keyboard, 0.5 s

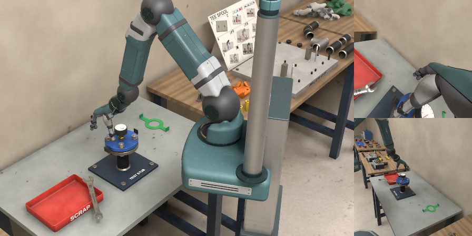R -267 1125 1604, -2 100 -3, -78 0 62, 96, tips 21 -6 125, 21 106 124, 4 104 125. Base. Camera 1333, 0 55 83, 100 0 0

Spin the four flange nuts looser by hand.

> d4 f24 w4 e1 x7 thumb -2 7 1 index 0 -7 1 middle 0 -6 1
